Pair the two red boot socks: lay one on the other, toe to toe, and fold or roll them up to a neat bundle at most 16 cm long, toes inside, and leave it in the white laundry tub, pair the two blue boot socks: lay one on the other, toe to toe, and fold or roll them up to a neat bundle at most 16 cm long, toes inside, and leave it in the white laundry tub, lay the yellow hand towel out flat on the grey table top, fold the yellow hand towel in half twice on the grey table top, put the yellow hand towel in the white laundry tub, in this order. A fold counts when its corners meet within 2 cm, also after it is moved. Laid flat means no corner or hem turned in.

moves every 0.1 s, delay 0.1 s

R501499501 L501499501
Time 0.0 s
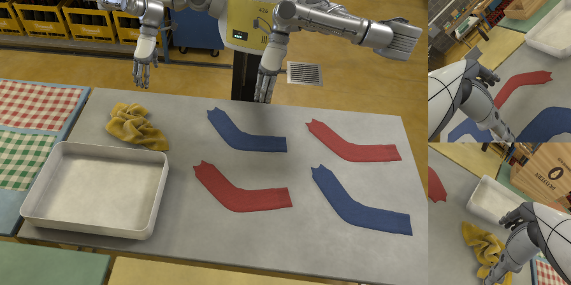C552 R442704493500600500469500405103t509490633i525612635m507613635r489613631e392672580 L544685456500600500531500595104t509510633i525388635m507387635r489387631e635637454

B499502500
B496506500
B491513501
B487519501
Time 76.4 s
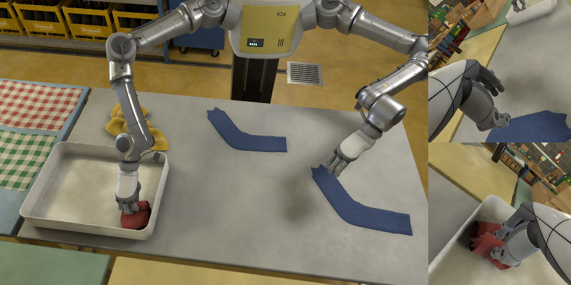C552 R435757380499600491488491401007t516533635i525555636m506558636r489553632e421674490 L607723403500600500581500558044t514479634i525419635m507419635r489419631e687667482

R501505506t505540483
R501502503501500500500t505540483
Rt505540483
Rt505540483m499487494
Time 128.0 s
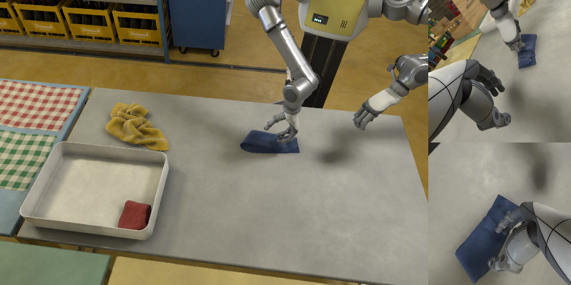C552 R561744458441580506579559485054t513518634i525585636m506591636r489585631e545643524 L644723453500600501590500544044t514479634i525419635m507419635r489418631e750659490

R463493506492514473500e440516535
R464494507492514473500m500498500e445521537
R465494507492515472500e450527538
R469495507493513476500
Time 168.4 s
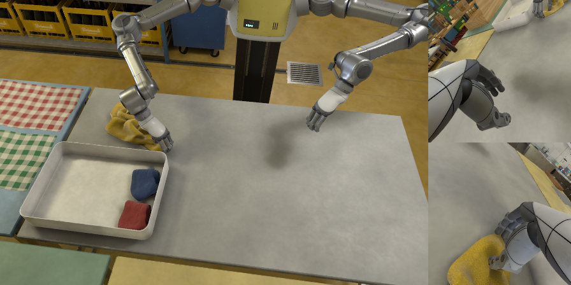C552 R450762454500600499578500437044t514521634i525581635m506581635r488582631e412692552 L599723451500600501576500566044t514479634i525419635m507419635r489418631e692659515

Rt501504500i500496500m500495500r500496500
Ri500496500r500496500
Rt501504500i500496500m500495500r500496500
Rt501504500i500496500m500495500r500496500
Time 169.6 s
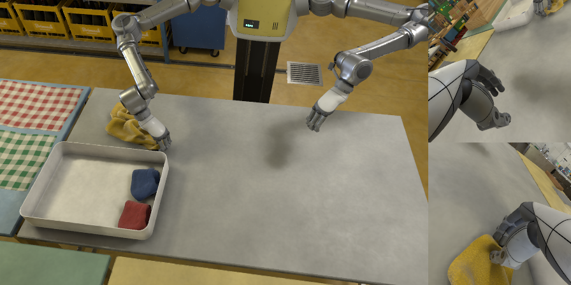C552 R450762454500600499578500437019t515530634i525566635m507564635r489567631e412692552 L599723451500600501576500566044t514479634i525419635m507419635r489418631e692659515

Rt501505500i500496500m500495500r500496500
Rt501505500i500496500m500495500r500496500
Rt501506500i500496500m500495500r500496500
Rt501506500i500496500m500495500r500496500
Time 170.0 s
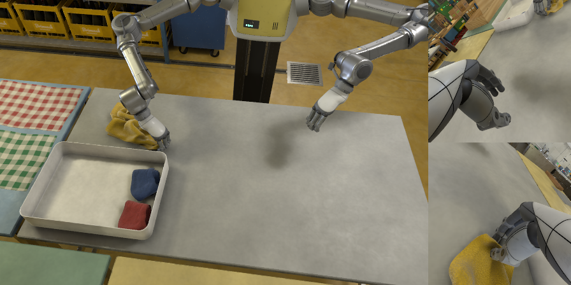C552 R450762454500600499578500437007t516535635i524560635m507557636r489562631e412692552 L599723451500600501576500566044t514479634i525419635m507419635r489418631e692659515

Rt501507500i500496501m500494500r500496500
R501502501t500503499i500495500r500496500
Ri500493499r500496500
Rt502512497i499495498m499496498r500495500
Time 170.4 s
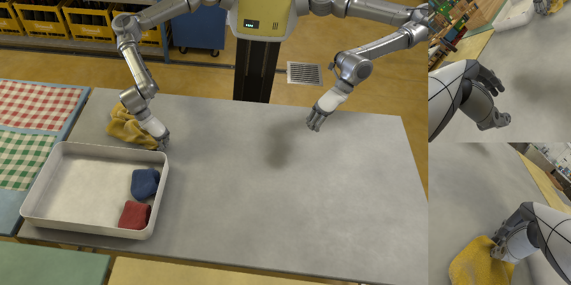C552 R450762454500600499578500437004t516534635i525557636m507554637r489557631e412692552 L599723451500600501575500566044t514479634i525419635m507419635r489418631e692659515

Rt503526492i498489495m499493496r500495500
Rt505538485i496484492m499489494
Rt505541482i495481491m499487493
Rt505539482i494482491
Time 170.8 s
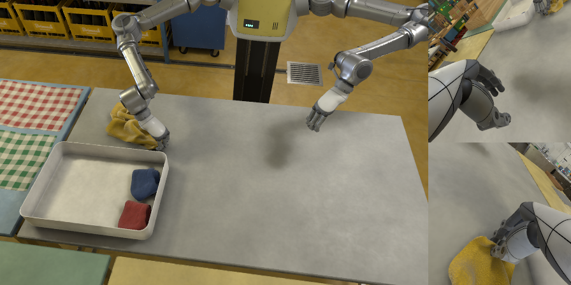C552 R450762454499600499578500437001t516537635i527554635m507555637r489553631e412692552 L599723451500600501576500566044t514479634i525419635m507419635r489418631e692659515

Rt505539481
Rt505539481
Rt505539482
Rt505539482i495482491
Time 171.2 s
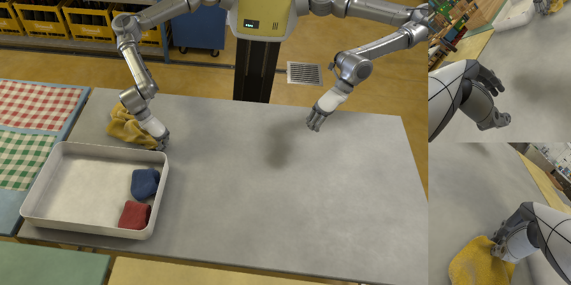C552 R450762454500600499578500437001t516538635i526554635m508555637r489553631e412692552 L599723451500600501576500566044t514479634i525419635m507419635r489418631e692659514

R501500501t505539482 L500497501
R501494501t505539482i495481491e501494498 L500491501e499493498
R501485501t505539481m498485492e501485498 L500483501e499485498
R500476501t505539481e501479498 L500476501e499479498
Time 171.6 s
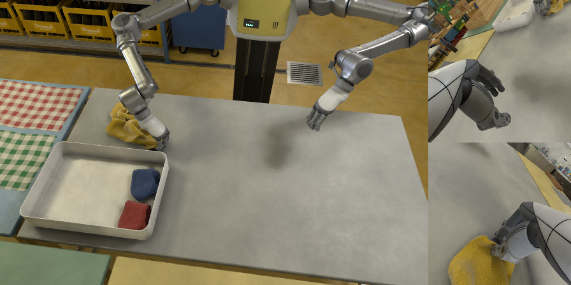C552 R450760454500600499578500437001t516538635i525554635m507555637r489552631e412691552 L599720451500600501575500566044t514479634i525419635m507419635r489418631e692657515

R500471502t505539482e500477499 L501472502e499477498
R500474502t505538482e501478498 L501475501e499478498
R501477501t505538482e501479497 L500477501e498479498
R501481501t505538482e502482497 L500480501e498482497
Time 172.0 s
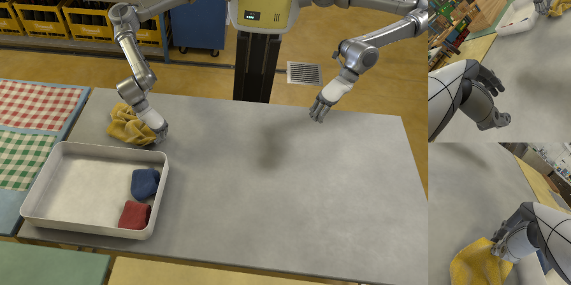C552 R450749454500600499578499437000t517539635i525554636m502555637r488551631e411678552 L599708451500600501575500566044t514479634i525419635m507419635r489418631e692645515

R500479501t505538482e502482498 L500480501e499482498
R500480501t505538482e502481497 L500482501e498481497
R500486501t505538482e503485496 L500487501e498485497
Rt505538482
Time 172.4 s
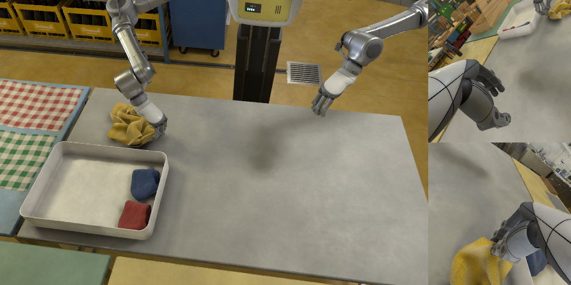C552 R450741454500600499578499437000t517539635i525554636m502555637r488551631e412670552 L599701451500600501576500566044t514479634i525419635m507419635r489418631e692637515

Rt505538482
R501500501t505538482
Rt505538482
Rt505538482 L501498502
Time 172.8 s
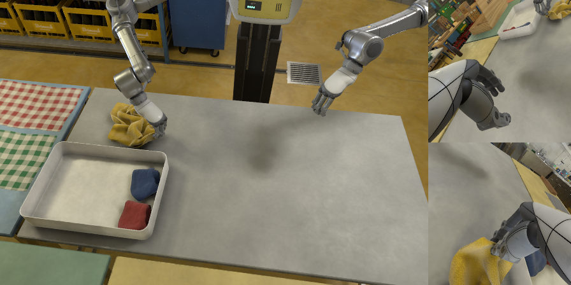C552 R450741454500600499578499437000t517539635i525554636m502555637r488551631e412670552 L599701451500600501576500566044t514479634i525419635m507419635r489418631e692637515

Rt505538482
Rt505538482
Rt505538482
R501497501t505538482 Lt500497500i500501500m500501500r500502500
R502485501500501500500t505538482 L497498505503496505500i499500500r500503500
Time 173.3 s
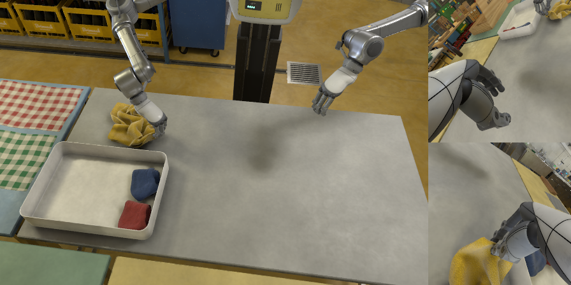C552 R450741454500600499578499437000t517539635i525554636m502555637r488551631e412670552 L599701451500600501576500566043t514478634i525420635m507419635r489419631e692637515

R503468503500503500500t505538482 L494497510506491511500t501492499i499503500m500502500
R507452506500507500500t505538482 L492499514508486516500t500499500i500502500m500502500
R513441509500511500500t505538482 L491501516510484518500t500497500i500502500
R516436511500514500500t505538482 L491505517511483520500t500503500m500501500
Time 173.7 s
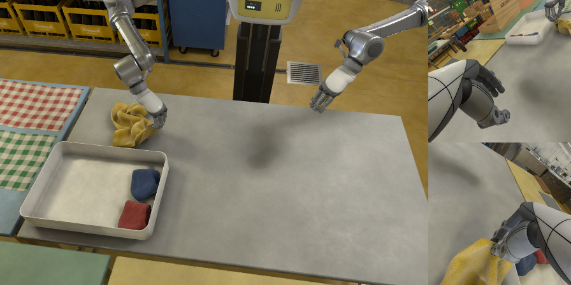C552 R453723456500600499571500430000t517539635i525554636m502555637r488551631e408661556 L594701456478597510562506579036t515474634i525422635m507422635r489421631e695639519

R516436511501515500500t505538482 L490510517511483520500
R516437510501515500500t505538482 L489518517510483520500
R517437510501514499500t505538482 L489525517510483520500
R518437512500515499500t505537482e499472502 L489533518511483520500
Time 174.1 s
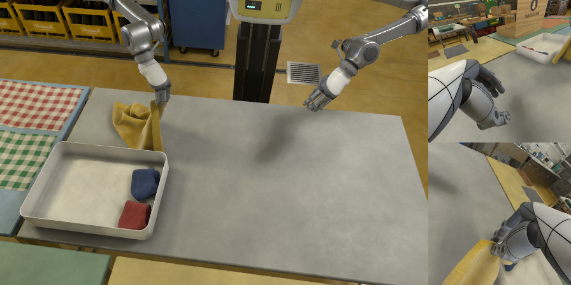C552 R459700460499600500557500418000t517540635i526555636m502555637r488551631e406651559 L589706462452586515541507591038t514476634i524422635m507422635r489421631e698648524

R519437513500516499500t505537482e500471501 L489539518511484520500
R520438514501516500500t505537482 L491538516509486517500
R521439514501516500500t505537482 L493531513507488514500
R523440515501517499500t505537482 L496518508504492508500
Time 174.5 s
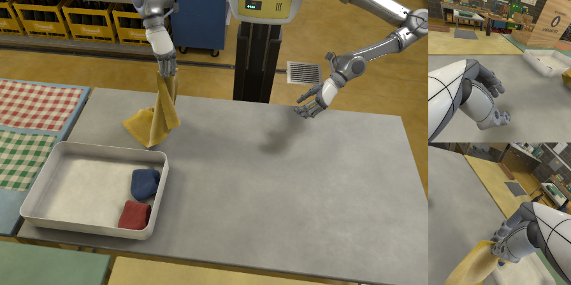C552 R467673465499600500536500407000t517540635i526555636m502555637r488551631e406638560 L584720469428568513519501598038t514476634i524422635m507422635r489421631e699675534

R524441516500518499500t505537482
R525441516500518500500t505537482
R526441516501517500500t505537482
R529445517501519500500t505537482
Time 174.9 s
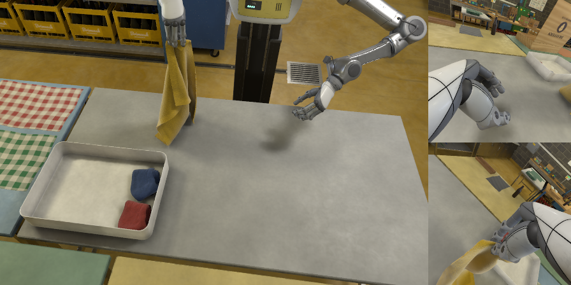C552 R477648471500600499511499401000t517540635i526555636m502555637r488551631e409628554 L583723470424564511514500599038t514476634i524422635m507422635r489421631e698685540

R534453517501520500500t505537482e525467466
R539477514501521500500t505537482
R542502511501520500500t505537482e529479463
R541514508500517500500t505536482e528477470
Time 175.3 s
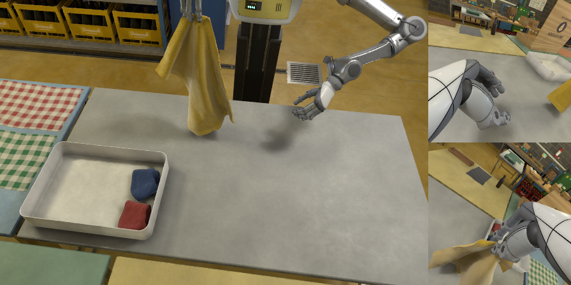C552 R491634478500600500481500402000t517540634i526555636m502555637r488551631e418616541 L583723470424564511514500599038t514476634i524422635m507422635r489421631e698685539

R539514508500514500500t505536482e529472476
R536510509500510500500t505536482e529470481
R534506508500506500500t505536482e528469487 L500499502
R530504507500504500500t505536482e525473490
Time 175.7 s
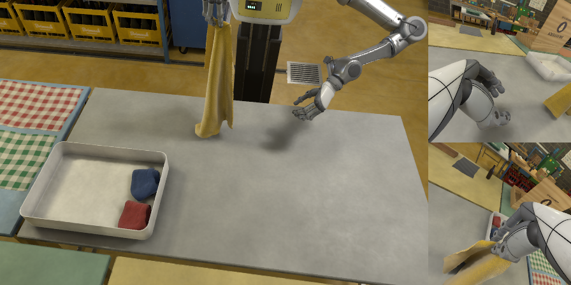C552 R509640481499600500463500407000t517541634i526555636m502554637r488551631e434601530 L583723470424564511514500599038t514476634i524422635m507422635r489421631e698685540

R523502505500503499500t505536482e521483490
R512501503t505536482
R503500502t505536482
Rt505536482
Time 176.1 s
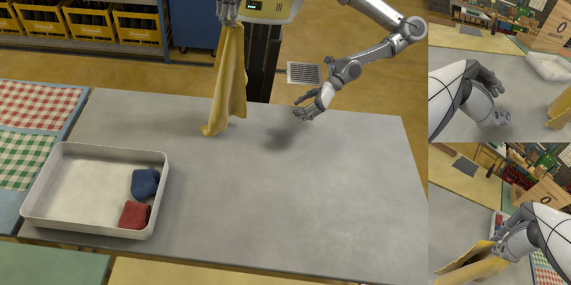C552 R516641482500600500460500408000t517540634i526555636m502555637r488551631e439596527 L583723470424564511514500599038t514476634i524422635m507422635r489421631e698685540

R498499502500500500500t505536482
Rt505536482
R500499502t505536482
Rt505536482
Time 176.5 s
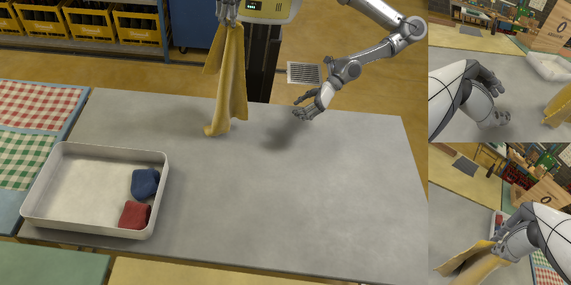C552 R516641482500600500460500408000t517540634i526555636m502555637r488551631e439596527 L583723470424564511514500599038t514476634i524422635m507422635r489421631e698685540

Rt505536482
Rt505536482
Rt505536482
Rt505536482
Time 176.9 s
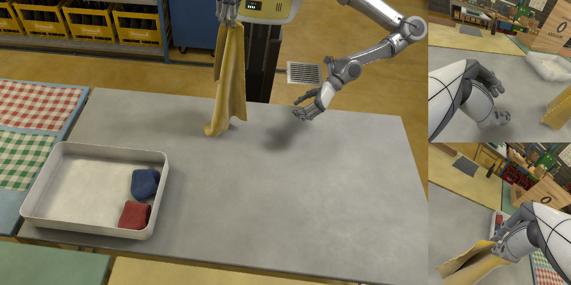C552 R516641482500600500460500408000t517540634i526555636m502555637r488551631e439596527 L583723470424564511514500599038t514476634i524422635m507422635r489421631e698685540

Rt505536482
Rt505536482
Rt505536482
Rt505536482
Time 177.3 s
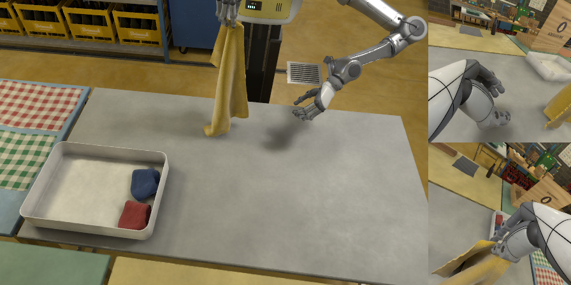C552 R516641482500600500460500408000t517540634i526555636m502555637r488551631e439596527 L583723470424564511514500599038t514476634i524422635m507422635r489421631e698685540

Rt505536482
Rt505536482
Rt505536482
Rt505536482
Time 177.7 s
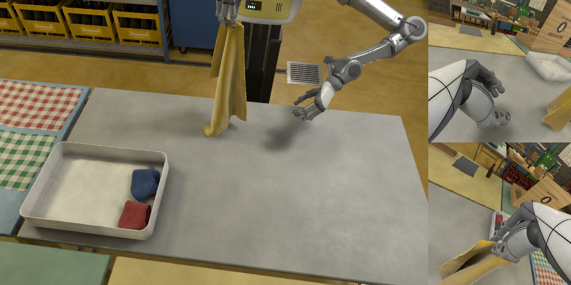C552 R516641482500600500460500408000t517540634i526555636m502555637r488551631e439596527 L583723470424564511514500599038t514476634i524422635m507422635r489421631e698685540

Rt505536482
Rt505536482
Rt505536482
Rt505536482
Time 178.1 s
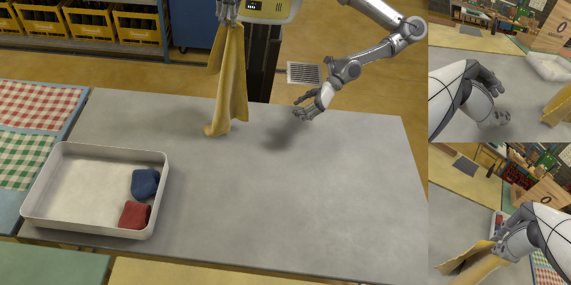C552 R516641482500600500460500408000t517540634i526555636m502555637r488551631e439596527 L583723470424564511514500599038t514476634i524422635m507422635r489421631e698685540

Rt505536482
Rt505536482
Rt505536482
Rt505536482
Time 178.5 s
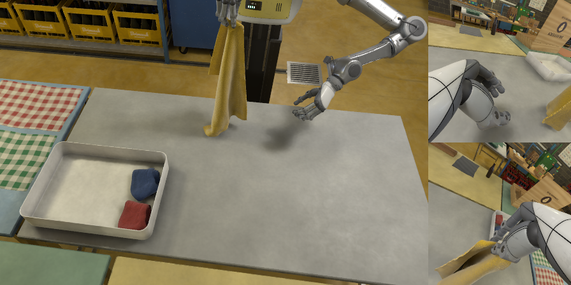C552 R516641482500600500460500408000t517540634i526555636m502555637r488551631e439596527 L583723470424564511514500599038t514476634i524422635m507422635r489421631e698685540

Rt505536482
Rt505536482
Rt505536482
Rt505536482
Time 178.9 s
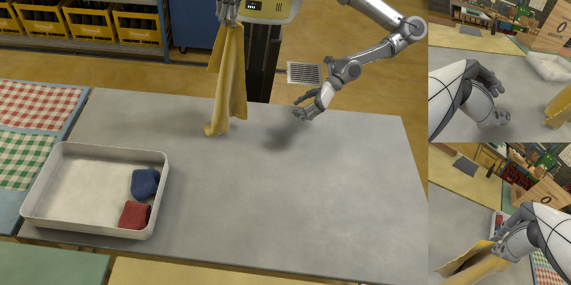C552 R516641482500600500460500408000t517540634i526555636m502555637r488551631e439596527 L583723470424564511514500599038t514476634i524422635m507422635r489421631e698685540

Rt505536482
Rt505536482
Rt505536482
Rt505536482
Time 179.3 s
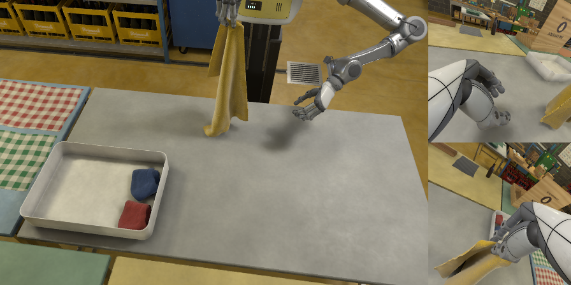C552 R516641482500600500460500408000t517540634i526555636m502555637r488551631e439596527 L583723470424564511514500599038t514476634i524422635m507422635r489421631e698685540

Rt505536482
Rt505536482
Rt505536482
Rt505536482
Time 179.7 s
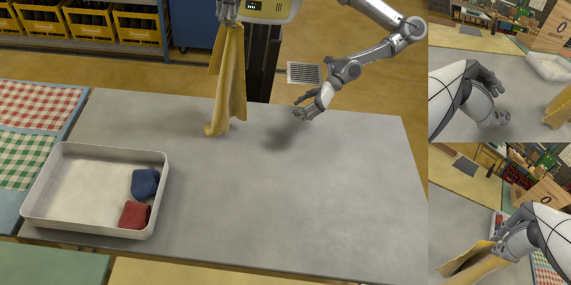C552 R516641482500600500460500408000t517540634i526555636m502555637r488551631e439596527 L583723470424564511514500599038t514476634i524422635m507422635r489421631e698685540

Rt505536482
Rt505536482
Rt505536482
Rt505536482
